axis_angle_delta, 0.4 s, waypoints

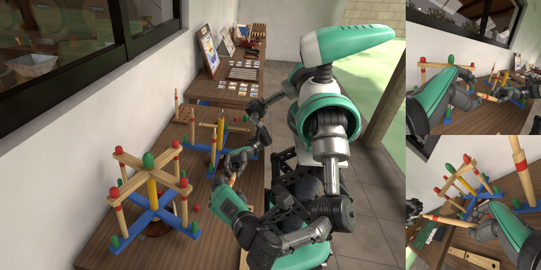R 328 331 176, -5 96 -28, 99 1 -14, 10, tips 15 35 123, 24 60 125, 7 61 125, -10 43 56, -22 42 51. L 329 505 287, -2 -86 -51, -89 24 -38, 36, tips 15 -21 124, 24 -72 125, 6 -73 126, -10 -40 66, -21 -39 60. Base. Camera 317 978 774, 17 -81 -56, -98 -22 2

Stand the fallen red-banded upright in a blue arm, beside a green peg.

right position: 0.0 0.0 0.0; gripper: 0.0; thumb: 0.3 2.2 -0.9; index: -0.2 -1.1 -0.4; middle: -0.1 -1.3 -0.6; ring: 0.0 0.0 0.0; little: 0.1 -0.1 0.1
left position: -0.2 0.0 -0.5; rotation: 0.77 0.16 -0.62 0.4; gripper: 3.6; thumb: 0.0 0.0 0.0; index: 0.0 0.0 0.0; middle: 0.0 0.0 0.0; ring: 0.0 0.0 0.0; little: 0.1 0.0 0.0
base: 0.0 0.0 0.0
